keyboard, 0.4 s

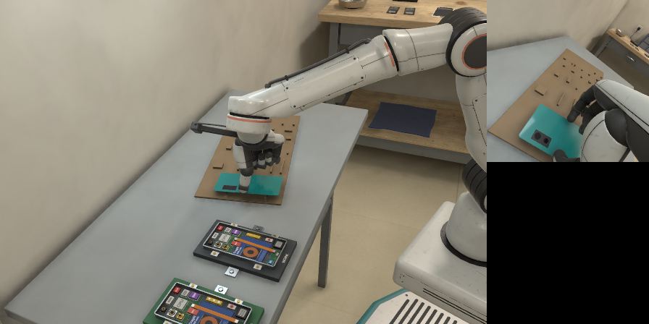R -28 675 892, -9 100 -1, 20 3 98, 37, tips 22 26 168, 22 107 170, 9 61 98, -14 57 88, -30 56 79. Base. Camera 706, -3 57 82, 100 5 0

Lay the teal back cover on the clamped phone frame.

> a2 r30 s36 e3 x15 middle 0 0 -4 ring 0 1 -4 little -1 1 -3
